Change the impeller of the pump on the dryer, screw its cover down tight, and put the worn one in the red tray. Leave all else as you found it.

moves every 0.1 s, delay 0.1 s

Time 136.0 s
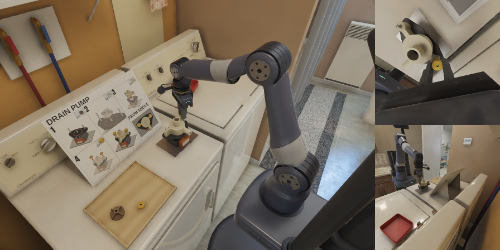C544 R496664438500600500467500594025e556574388

R501499500500555500500
R501499500500552500500
R501499500500532500500
R501499500500512500500
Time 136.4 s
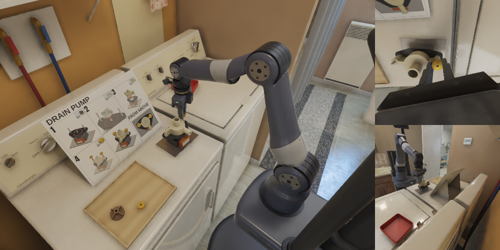C544 R496664438500600500543500590025e555574388

hold
hold
R501499500500499501515
R501499500500494501509
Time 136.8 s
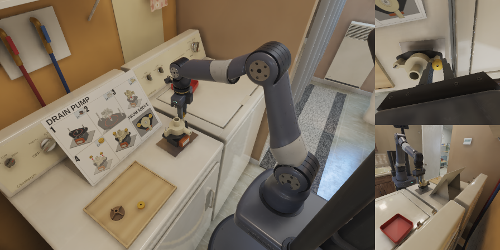C544 R496664438500600500545500589026e556574388

R501499499500475500500
R501499499500456499500
R501500500500446500500
R501500500500445500500
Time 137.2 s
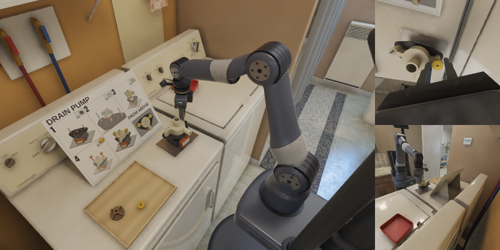C544 R496664438500600500491500600034e556574388

R501499500500444500500
R501499499501445500500
R501500500501445500500
R501499500500444500500
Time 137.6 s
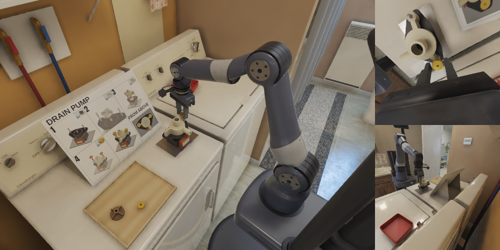C544 R496664438500600500420500560034e556574387

R501499500500445499500
R501499500500444500500
R500500499500444500500
R501500500500445500500
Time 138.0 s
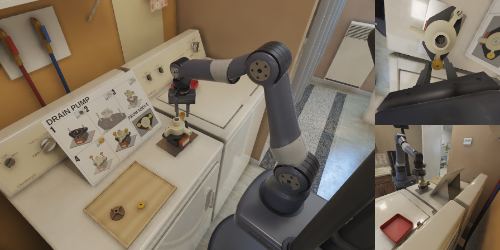C544 R496664438500600500402500482034e556574388

R501500500501444500500
R501499500501445500500
R501499499500445499500
R501499500500445499500
